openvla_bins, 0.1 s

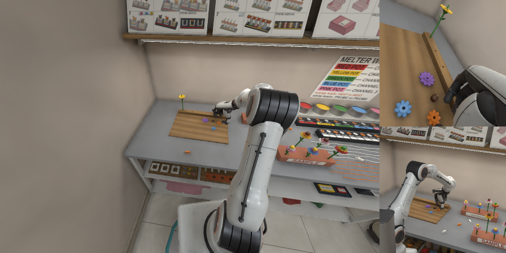R 228 -47 960, 0 70 71, -57 -58 58, 29, tips 23 31 156, 23 102 158, 9 62 106, -14 57 94, -31 55 85. Base. Camera 689, 0 -71 -71

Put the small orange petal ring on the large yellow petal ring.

128 131 132 128 128 128 43 128 128 128 128 128 128 128 128 128 128 128 128 128 128 128 128 128 128
